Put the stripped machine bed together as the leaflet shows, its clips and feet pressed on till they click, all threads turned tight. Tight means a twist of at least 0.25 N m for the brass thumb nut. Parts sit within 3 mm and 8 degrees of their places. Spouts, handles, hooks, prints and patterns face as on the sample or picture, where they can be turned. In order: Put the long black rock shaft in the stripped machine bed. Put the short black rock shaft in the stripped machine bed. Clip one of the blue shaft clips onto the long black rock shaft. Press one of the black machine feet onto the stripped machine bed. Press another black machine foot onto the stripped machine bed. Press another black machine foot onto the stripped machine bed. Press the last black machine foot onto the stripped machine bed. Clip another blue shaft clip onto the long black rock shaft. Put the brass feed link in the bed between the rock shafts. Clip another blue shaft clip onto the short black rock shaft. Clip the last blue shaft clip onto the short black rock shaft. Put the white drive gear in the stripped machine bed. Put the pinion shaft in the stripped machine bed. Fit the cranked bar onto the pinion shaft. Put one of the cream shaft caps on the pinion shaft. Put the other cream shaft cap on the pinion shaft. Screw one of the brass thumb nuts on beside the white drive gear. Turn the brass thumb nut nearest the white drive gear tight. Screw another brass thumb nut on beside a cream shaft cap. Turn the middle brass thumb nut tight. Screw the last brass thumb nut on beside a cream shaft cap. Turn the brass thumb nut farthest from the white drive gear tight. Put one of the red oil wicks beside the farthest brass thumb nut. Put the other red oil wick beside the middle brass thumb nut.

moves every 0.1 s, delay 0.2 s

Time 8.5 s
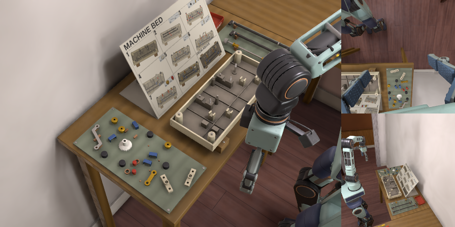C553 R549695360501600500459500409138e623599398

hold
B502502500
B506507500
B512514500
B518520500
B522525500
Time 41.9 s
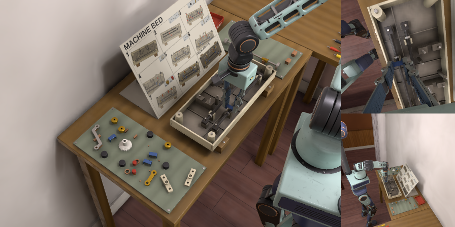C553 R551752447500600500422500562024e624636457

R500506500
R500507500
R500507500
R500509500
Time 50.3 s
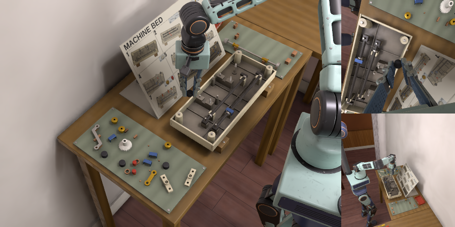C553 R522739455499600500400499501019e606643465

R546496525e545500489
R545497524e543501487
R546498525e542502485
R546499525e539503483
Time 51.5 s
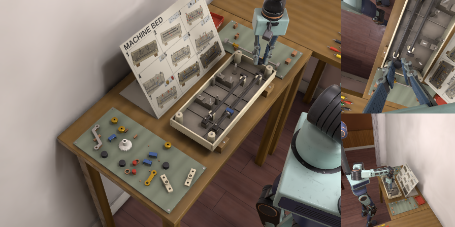C553 R582740487499600499400499501019e656649446

R512516506e505508500
R504512502
R500507500
R500503500
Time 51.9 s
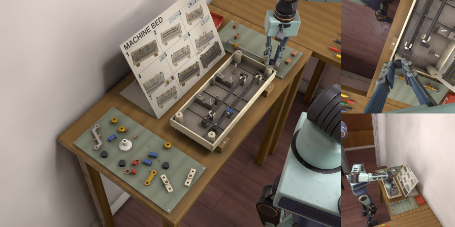C553 R589746491500600499400500501019e659653444

hold
hold
hold
R499501500
R498503500
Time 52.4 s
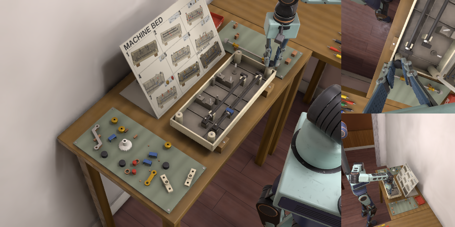C553 R589747491500600500400500501019e659653445

R498503500
R499503500
R500505500
R500508500
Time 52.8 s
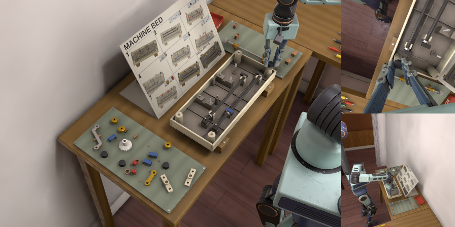C553 R588749491500600500400500501019e659654446

R500510500
R500515500
R500515500e502510503
R500519500
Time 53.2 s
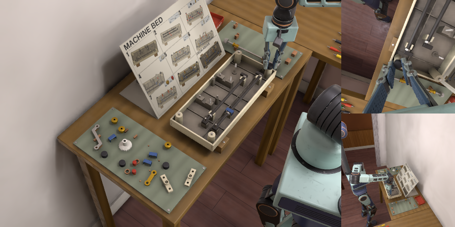C553 R588751491500600500400500501019e659654446

R500518500
R500515500
hold
hold
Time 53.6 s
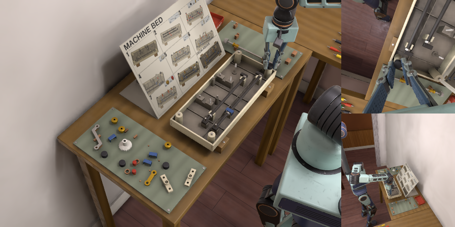C553 R588751491500600501400500501019e659655446

R500509500
R500505500
R500501500
R500499500
hold
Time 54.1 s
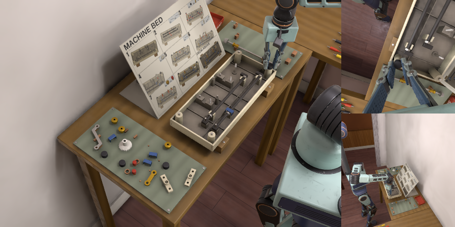C553 R588751491500600500400500501019e659655446

hold
R500501500
R500503500
R500502500
R500501500
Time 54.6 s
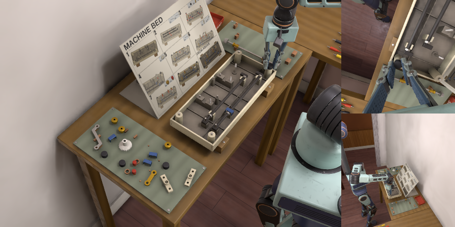C553 R588751491499600500400499501019e659654446

hold
hold
R500501500500500499516
hold
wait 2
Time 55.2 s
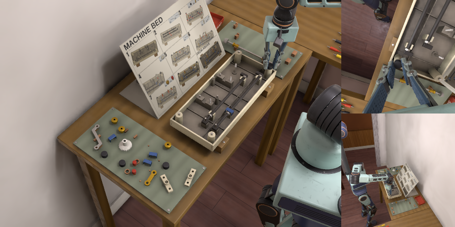C553 R588751491499600500400499501020e659654446

hold
hold
R500497500e502502499
R499491500
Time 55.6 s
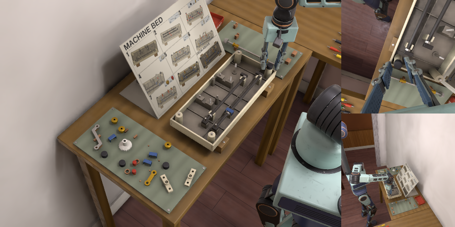C553 R588751491500600500400500501035e659654446

R494485494500498500500
R484482484500496500500
R473483475500494500500e492489502
R465489469500493500500e487492508
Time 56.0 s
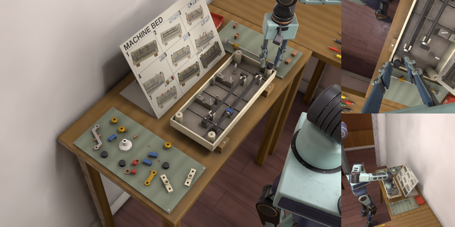C553 R587746489500600500400500499035e659653445

R462495465499492500500e483492512
R462498464499493500500e479492514
R461499464499493501500e476494516
R461500464500492501500e473495517
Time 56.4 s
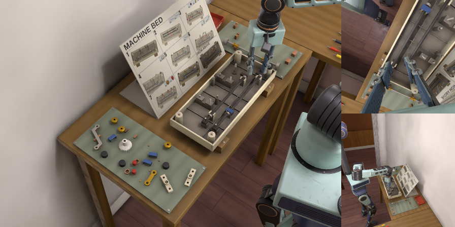C553 R572742475500600500401500489035e653648448

R462502464500492500500e469496519
R462503464499493500500e465497519
R462503465499493501500e462498518
R462503465499493501500e459499517
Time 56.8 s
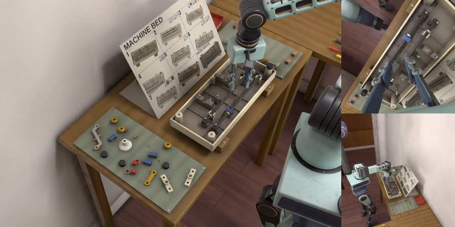C553 R553743457501600501403501476035e635645458

R462504465499493501500e455499516
R462505464499493501500e451500514
R462506464500492501500e447502511
R462507464500492501500e447504509
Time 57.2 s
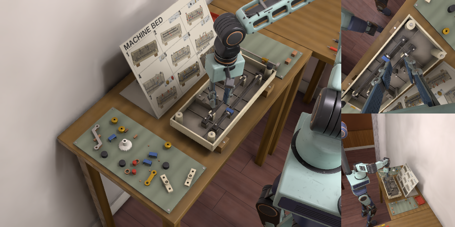C553 R536744441500600500406500466035e615644464

R461508464499493501500e445506505
R462508464499493500500e445507502
R463510465500493500500e445509499
R463512465500492501500e445511495
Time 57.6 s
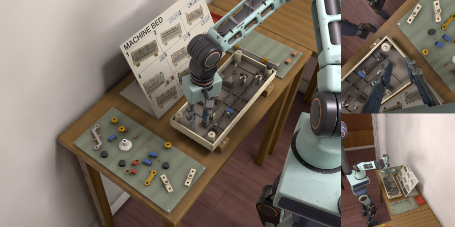C553 R522747427500600500410500456035e596645467

R465515467500492501500e449513493
R467518469499493501500e453516491
R472522474499494501500e460518491
R480523481500495501500e470516493
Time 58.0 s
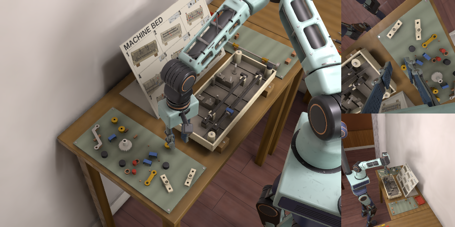C553 R504754410501600500416501445035e566652463

R489521489500496501500e480513495
R496515496e491511499
R499508499500499501500
hold
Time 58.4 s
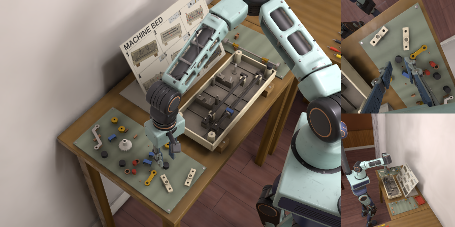C553 R498763405501600500420501441035e556658460

hold
R500500500
hold
R500503500
R500507501
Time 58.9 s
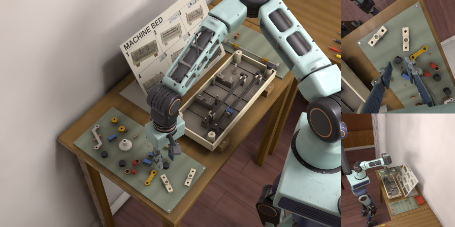C553 R498764404500600500420500440035e555658461

R500511501
R500513501
R500512500
R500509500
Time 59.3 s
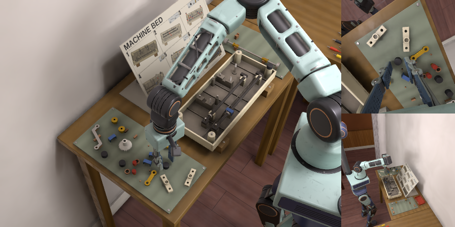C553 R498767405500600500420500440035e555660461

R500505500
hold
hold
R500500500500500500465
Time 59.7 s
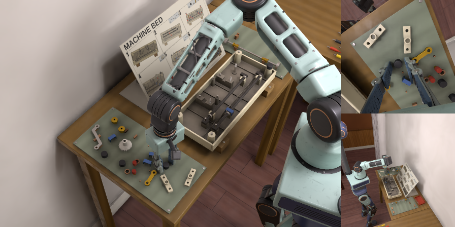C553 R498771405500600500420500440035e553662460

hold
hold
hold
hold
hold
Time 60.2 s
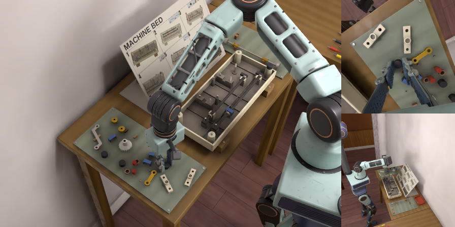C553 R498771405500600500420500440020e553662460

hold
hold
R500499500
R500495500
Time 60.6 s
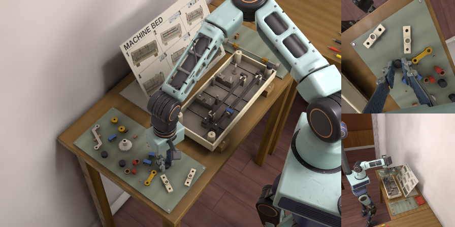C553 R498771405500600500420500440019e553662460

R500489501e505496502
R502480506e512491504
R505472513e520485505
R507468522e528482507
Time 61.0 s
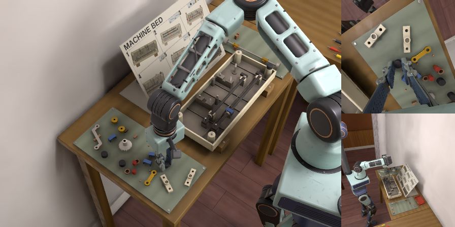C553 R498768405500600500420500440019e554660461

R509469530e534483509
R511471536e537485509
R512474538e537488508
R512477539e535491506
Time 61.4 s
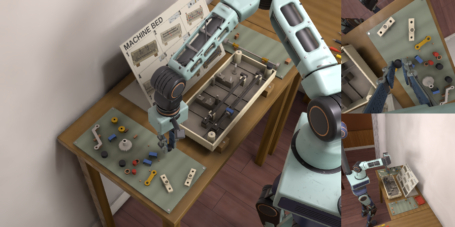C553 R501755414499600500420499440019e566653464

R512481540e533494505
R512489538e527498504
R510498533e521502504
R506506519
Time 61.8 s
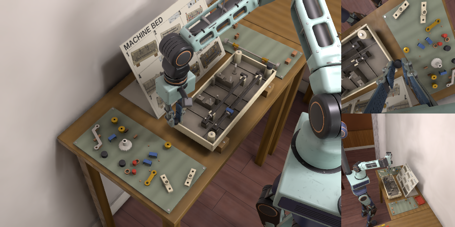C553 R507744433499600500420499440019e586649468

R502510507
R500508501
R499505500
hold
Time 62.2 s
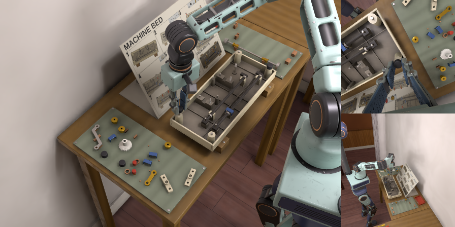C553 R509746441500600500420500440019e588651469

hold
hold
R500502500
R500503499
R500504499
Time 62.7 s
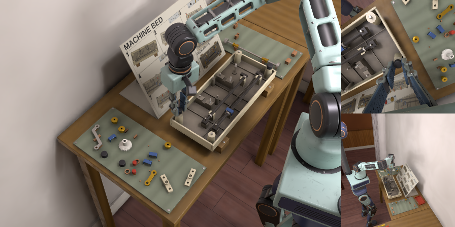C553 R509748441500600500420500440019e588651469

R500504500
R500505500
R500507500
R500509500
